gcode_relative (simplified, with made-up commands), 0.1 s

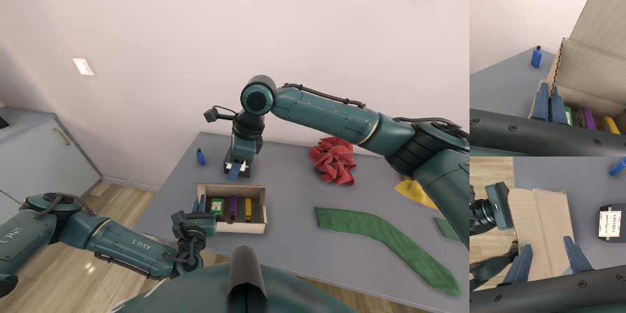R 430 26 242, 0 25 -97, 100 2 1, 50. L 420 129 102, 98 7 -17, 8 -100 5, 2. Base. Head 3 42. Camera 113 4 571, 74 4 -67, 5 -100 0

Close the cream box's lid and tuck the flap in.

T1 G91 G1 X-4.6 Y0.0 Z-11.6 A-0.1 B-0.1 C0.1 S50.3
T2 G91 G1 X0.0 Y0.0 Z0.0 A0.0 B0.0 C0.0 S4.0
